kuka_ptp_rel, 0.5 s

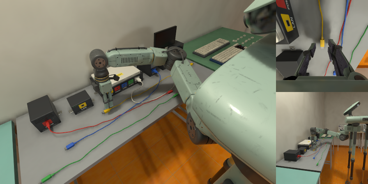R joints 34 98 -76 107 103 -96 -14, 662 181 66, 0 8 -100, -100 1 0, 38. Torso joints 561. Base. Camera 136 326 591, 62 -41 -67, -60 -80 -6

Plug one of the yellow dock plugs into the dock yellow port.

PTP_REL {A1 0.16, A2 -1.72, A3 -1.58, A4 1.16, A5 -2.03, A6 1.18, A7 -0.30}
GRIP(25.2)
